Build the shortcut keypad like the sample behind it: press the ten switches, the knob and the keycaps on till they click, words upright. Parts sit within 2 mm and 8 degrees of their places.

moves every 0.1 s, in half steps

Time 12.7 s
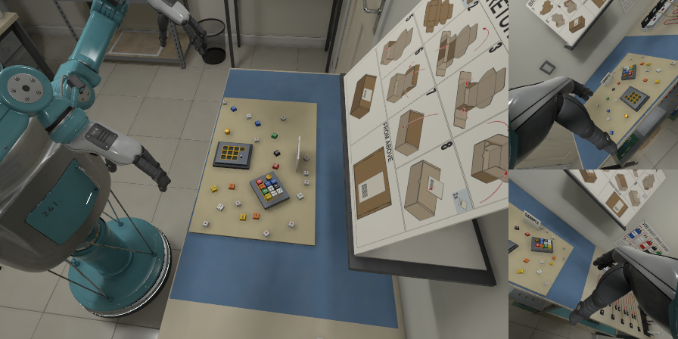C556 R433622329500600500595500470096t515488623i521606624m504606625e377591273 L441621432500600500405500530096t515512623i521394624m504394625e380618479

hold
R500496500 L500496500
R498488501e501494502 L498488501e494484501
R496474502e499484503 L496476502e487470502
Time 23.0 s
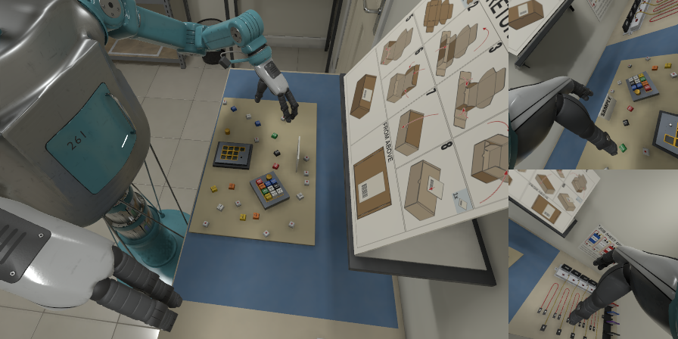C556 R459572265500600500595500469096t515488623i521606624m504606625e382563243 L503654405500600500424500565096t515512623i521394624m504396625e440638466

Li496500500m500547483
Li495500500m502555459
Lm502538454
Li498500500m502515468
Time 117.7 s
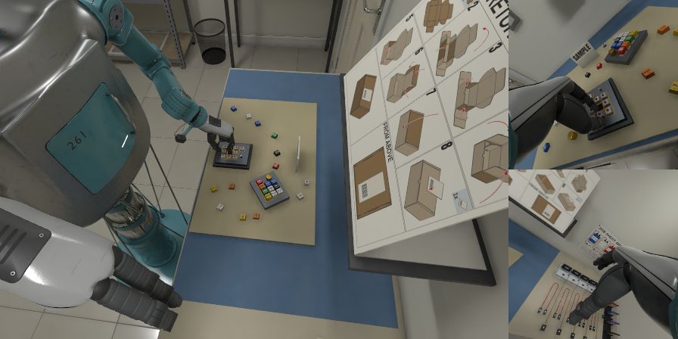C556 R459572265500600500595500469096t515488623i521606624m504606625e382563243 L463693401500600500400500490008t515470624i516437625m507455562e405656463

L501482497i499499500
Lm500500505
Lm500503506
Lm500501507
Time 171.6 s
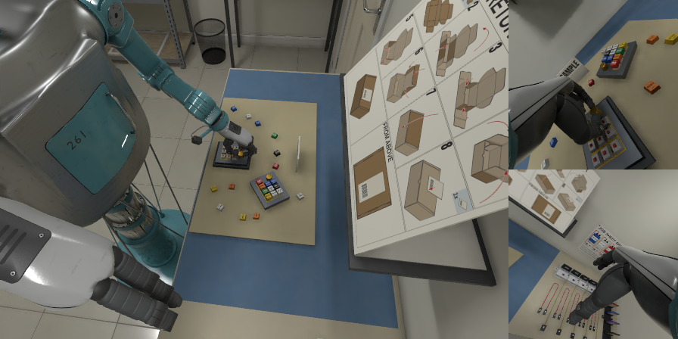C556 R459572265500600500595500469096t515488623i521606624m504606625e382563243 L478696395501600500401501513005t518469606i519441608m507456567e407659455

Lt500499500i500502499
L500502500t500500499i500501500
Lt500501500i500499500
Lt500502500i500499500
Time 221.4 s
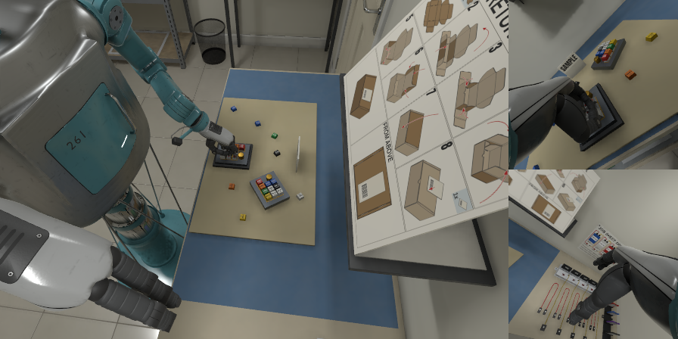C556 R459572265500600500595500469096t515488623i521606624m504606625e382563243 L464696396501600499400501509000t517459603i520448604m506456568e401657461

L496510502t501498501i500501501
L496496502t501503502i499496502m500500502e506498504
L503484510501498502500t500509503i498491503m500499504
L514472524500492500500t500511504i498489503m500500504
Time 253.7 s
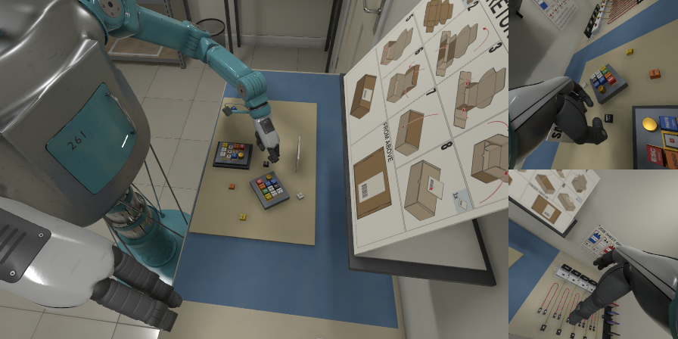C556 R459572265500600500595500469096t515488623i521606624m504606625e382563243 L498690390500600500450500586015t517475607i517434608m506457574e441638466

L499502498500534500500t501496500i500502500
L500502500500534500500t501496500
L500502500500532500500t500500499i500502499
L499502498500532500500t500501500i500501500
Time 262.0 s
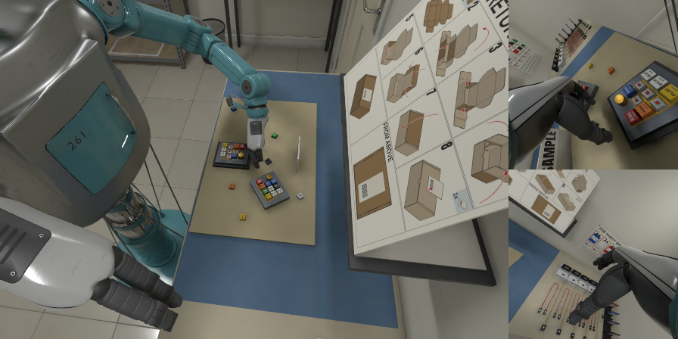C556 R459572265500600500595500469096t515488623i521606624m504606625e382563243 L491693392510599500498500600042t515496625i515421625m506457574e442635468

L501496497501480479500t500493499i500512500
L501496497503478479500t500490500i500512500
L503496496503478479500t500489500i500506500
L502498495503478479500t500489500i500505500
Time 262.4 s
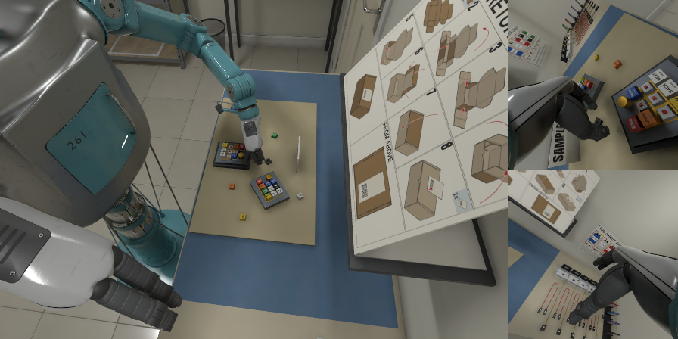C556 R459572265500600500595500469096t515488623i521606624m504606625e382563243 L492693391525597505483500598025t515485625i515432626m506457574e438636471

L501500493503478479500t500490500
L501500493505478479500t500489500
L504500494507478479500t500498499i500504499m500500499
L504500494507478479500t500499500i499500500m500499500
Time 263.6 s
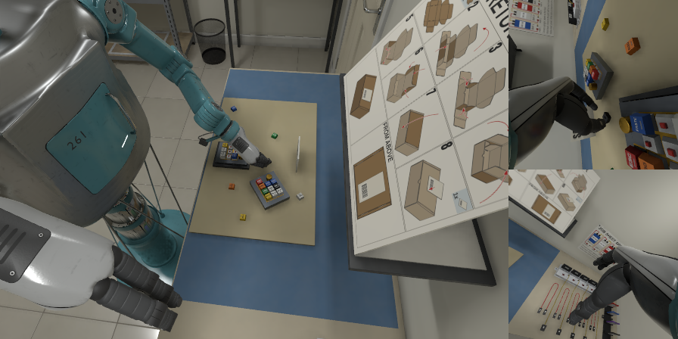C556 R459572265500600500595500469096t515488623i521606624m504606625e382563243 L495693389551579534445500583012t515473624i515434625m506456575e424654458

L501504497505492493500
L501504497504494494500
L501504497503496496500
hold
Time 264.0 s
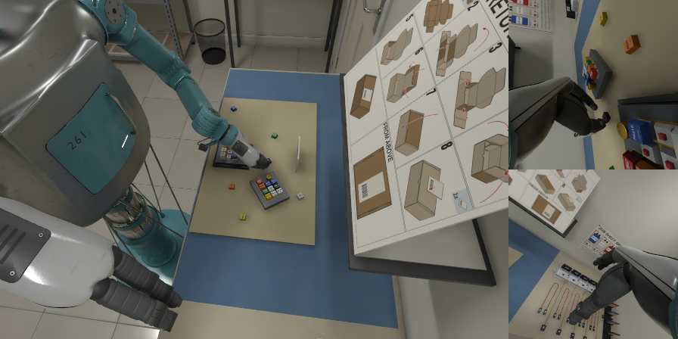C556 R459572265500600500595500469096t515488623i521606624m504606625e382563243 L495694389552577538441500581012t515473624i515434625m506456575e422656454

L500502500
hold
hold
L507510505
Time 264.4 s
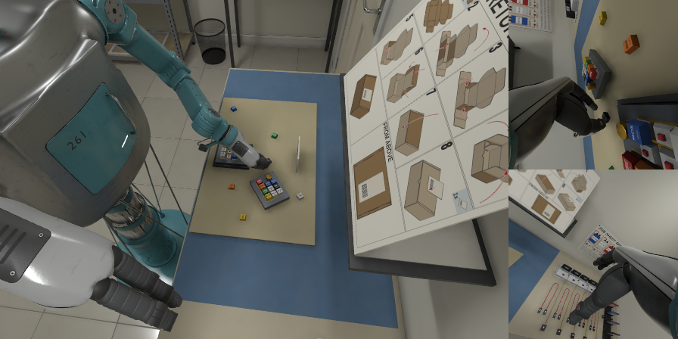C556 R459572265500600500595500469096t515488623i521606624m504606625e382563243 L495694389552577538441500581012t515473624i515434625m506456575e422657454

L512520507
L513522509
L511516508
L507512505
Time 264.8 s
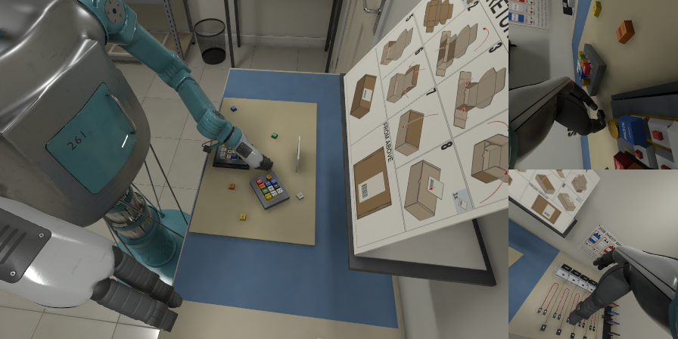C556 R459572265500600500595500469096t515488623i521606624m504606625e382563243 L498698391552577538441500581012t515473624i515434625m506456575e422656454

hold
L500502500
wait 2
Lt500495500i500505500
hold
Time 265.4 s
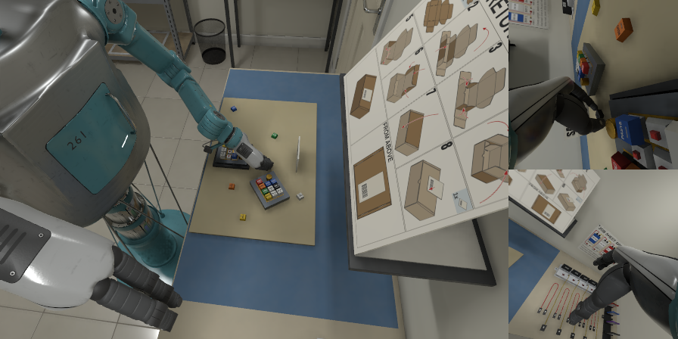C556 R459572265500600500595500469096t515488623i521606624m504606625e382563243 L498699391552577538441500581009t515470624i515436626m506456575e422656454

Lt500495500i501506500
Lt500496500i501506500
Lt500497499i500504499m500500499
Lt501493498i501508497m500500497
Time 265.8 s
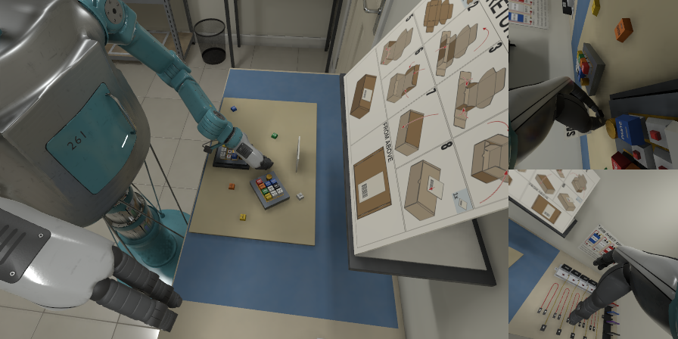C556 R459572265500600500595500469096t515488623i521606624m504606625e382563243 L498699391552577538441500581006t515469625i515439626m506456574e422656454

hold
Lt501490497i502509497m500500497
Li501508498m500500497
Lt501491498m500500497
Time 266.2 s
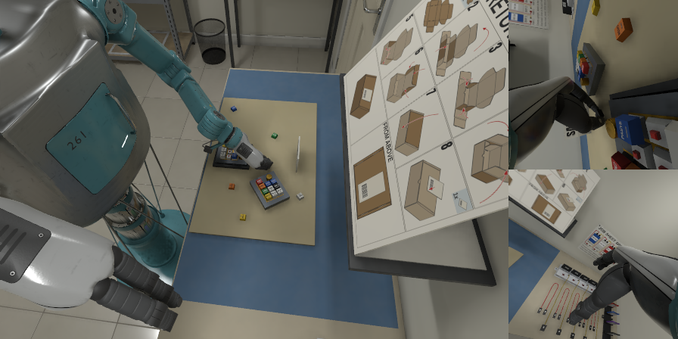C556 R459572265500600500595500469096t515488623i521606624m504606625e382563243 L498699391552577538441500581005t515468624i516440626m507456570e422656454

Lm500500497
L500496500
L500486500m500500497
L503472501499500503500
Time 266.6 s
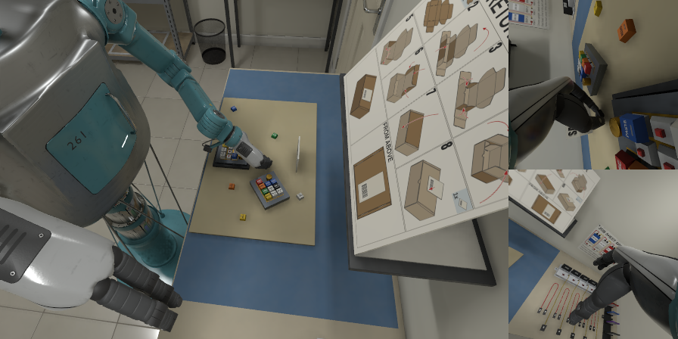C556 R459572265500600500595500469096t515488623i521606624m504606625e382563243 L498697391552577538441500581005t515468625i515440626m507456567e422656455

L503460501495500507500m500500497
L504460503487500518500
L507470505478500531500m500500497
L507480505471500541500
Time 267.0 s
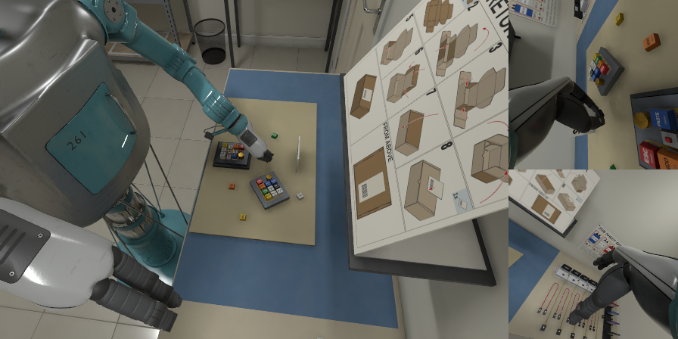C556 R459572265500600500595500469096t515488623i521606624m504606625e382563243 L498690391538588528441500581005t516468625i515440626m507456564e427653458

L510486506469500542500
L510490506468500543500
L509494505469500545500
L510498506469500545500
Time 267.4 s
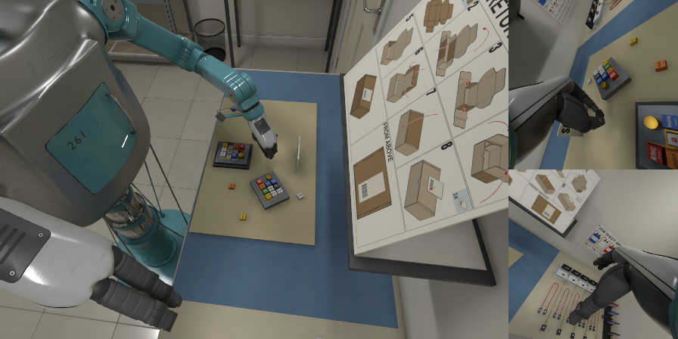C556 R459572265500600500595500469096t515488623i521606624m504606625e382563243 L499689391508599507442499581005t516468625i515440626m507456563e434647462

L510500506469500545500
L508502507466500544500
L507504505466500544500
L509508505468500543500
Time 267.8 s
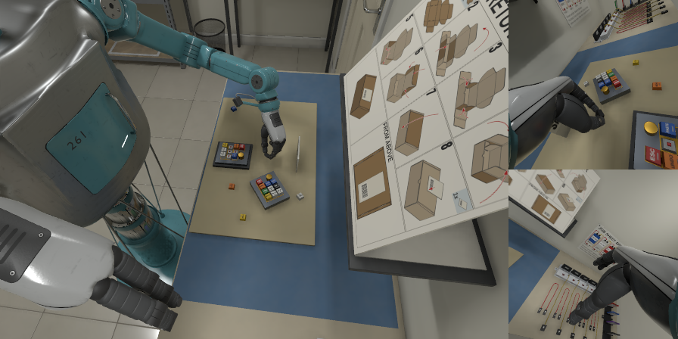C556 R459572265500600500595500469096t515488623i521606624m504606625e382563243 L499689392477596484442500581005t516468625i515440626m507456563e438644461

L509510505470500544500
L507512505471500541500
L506514504472500538500
L504518503478500531500
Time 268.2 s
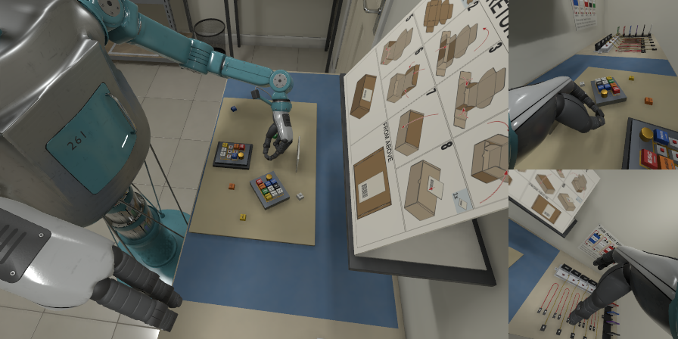C556 R459572265500600500595500469096t515488623i521606624m504606625e382563243 L500691392451580465442500581005t516468625i515440626m507456563e444644453

L503524501485500519500
L500528500494500510500
L500526500
L500520500
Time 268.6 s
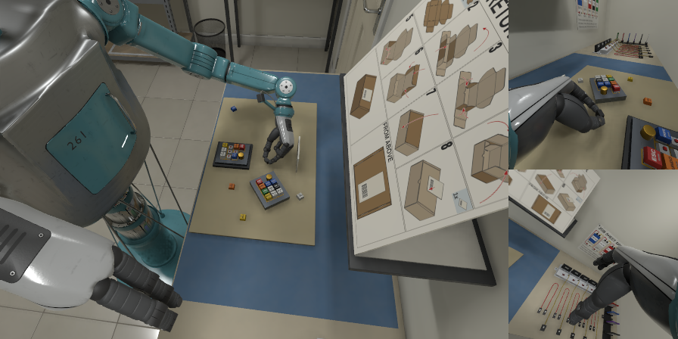C556 R459572265500600500595500469096t515488623i521606624m504606625e382563243 L500696392446574461442500581005t516468625i515440626m507456563e447645447

L501514502
L500508500
L500506500
hold
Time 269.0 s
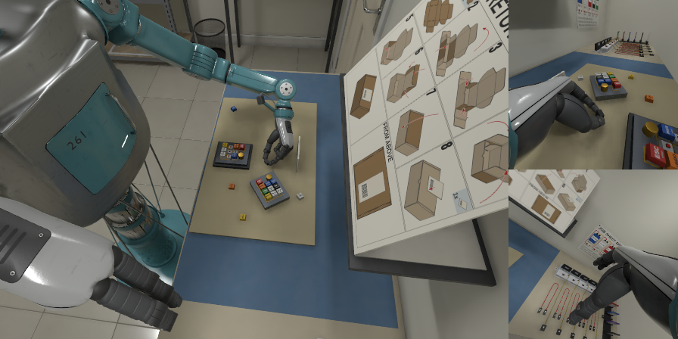C556 R459572265500600500595500469096t515488623i521606624m504606625e382563243 L500698392446575462442500581005t516468625i515440626m507456563e448645446

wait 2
Lt500496499i501504499
Lt500499500i500501500
Lt500501500i500499500
Lt500502500i500498500
Lt500502500i500498500
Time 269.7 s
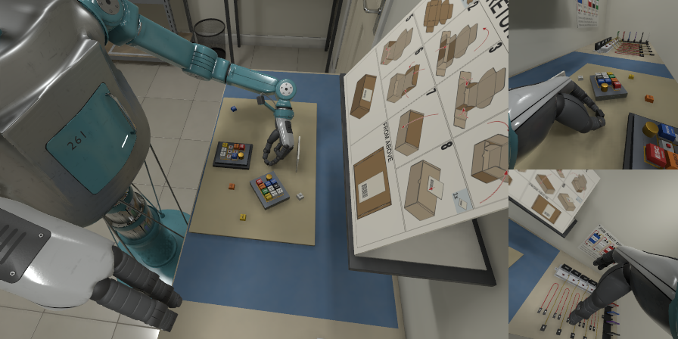C556 R459572265500600500595500469096t515488623i521606624m504606625e382563243 L500698392446575462442500581008t516470625i516438626m507456563e448645446

Lt500503500i499497500
Lt500502500m500500502
Lt500500499m500502504
Lt500499500m500501507
Lm500500505
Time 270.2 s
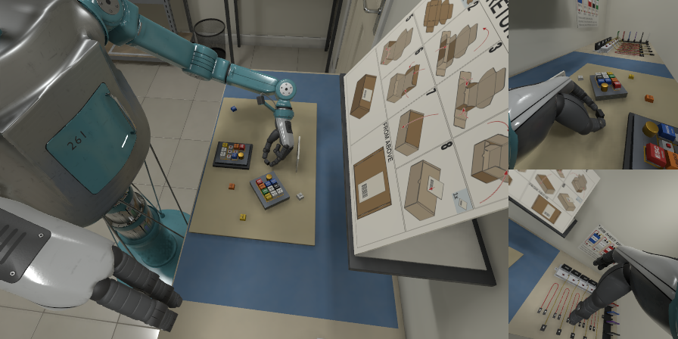C556 R459572265500600500595500469096t515488623i521606624m504606625e382563243 L500698392446575462442500581010t516471625i515435626m507457568e448645446

Lm500500503
Lm499500502
Lm499500502
Li500501499m500500502
Lm500500502
L500496500m500500502
L500488500
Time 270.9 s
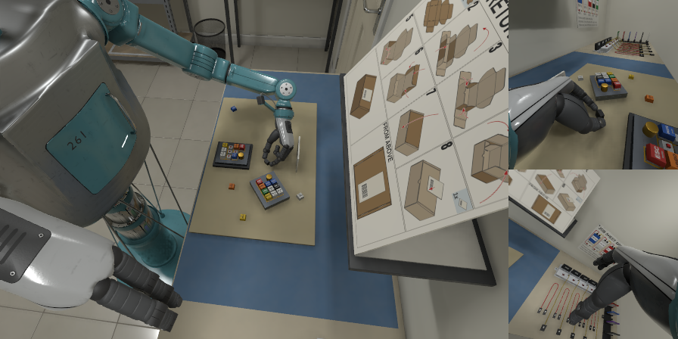C556 R459572265500600500595500469096t515488623i521606624m504606625e382563243 L500698392446575462442500581009t516471625i515436625m506458572e447645446

L500478500m500499502
L500468500
L500470500
hold
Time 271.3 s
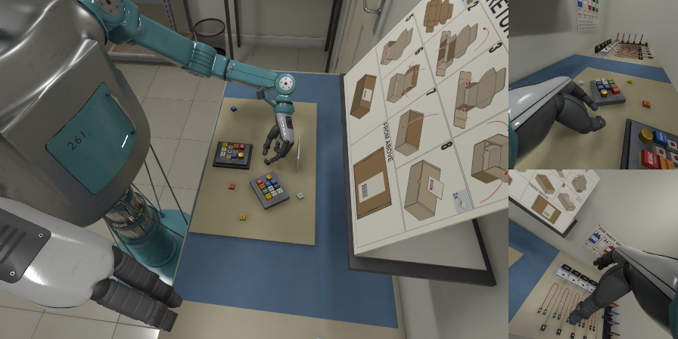C556 R459572265500600500595500469096t515488623i521606624m504606625e382563243 L500692392446575462442500581010t516471625i515436625m506457574e447644449

hold
hold
L497492499509498487500t500501499i500499500
L493486495522496471500
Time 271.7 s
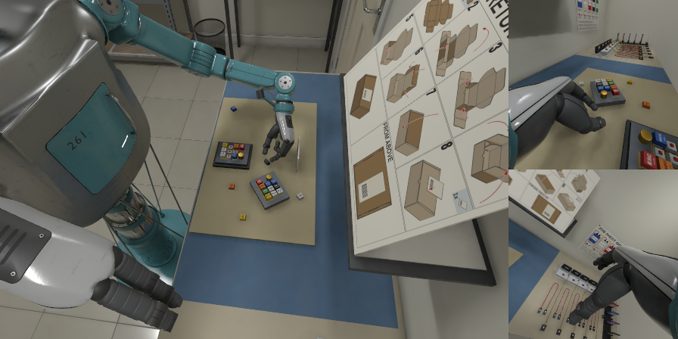C556 R459572265500600500595500469096t515488623i521606624m504606625e382563243 L500692392449577463442500581010t516471625i515435625m506457574e446644451

L485486492537496453500
L481490489546496439500
L479494486549496433500
L478498482551498432500
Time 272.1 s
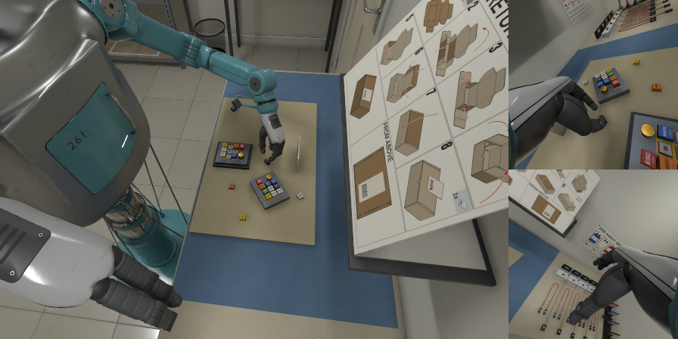C556 R459572265500600500595500469096t515488623i521606624m504606625e382563243 L498691391485598490439499579011t516472624i515435625m506457574e437644462

L479504479553498431500
L482508482553496431500
L483512484554494433500
L484518486553494436500
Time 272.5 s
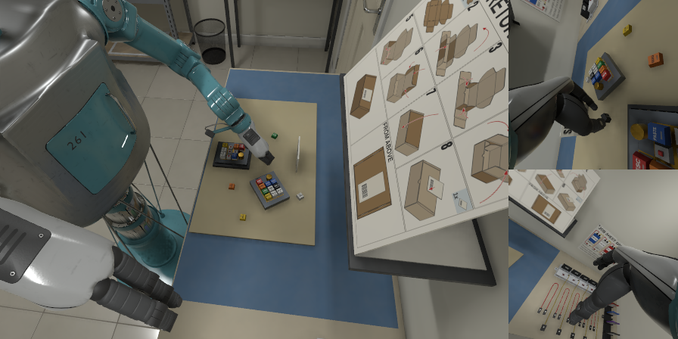C556 R459572265500600500595500469096t515488623i521606624m504606625e382563243 L496692389533590528436500577011t516472624i515435625m506457574e430651458

L487520487548496443500
L491520491537496457500
L496514496523498475500
L499508498512498488500
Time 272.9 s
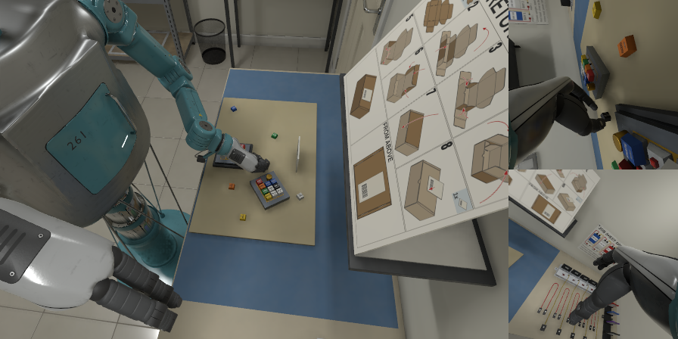C556 R459572265500600500595500469096t515488623i521606624m504606625e382563243 L494694388557566549434500575011t516472624i515435625m506457574e424658449

hold
hold
hold
L508510507494502510500e512490514
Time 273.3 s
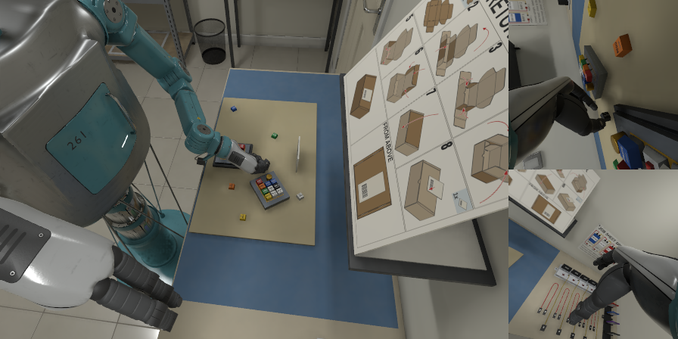C556 R459572265500600500595500469096t515488623i521606624m504606625e382563243 L494695387558564551434501575011t516472624i515435625m506457574e423658448

L516516514487502518500
L517516516484502517500
L512514512487502513500
L508508507491500509500
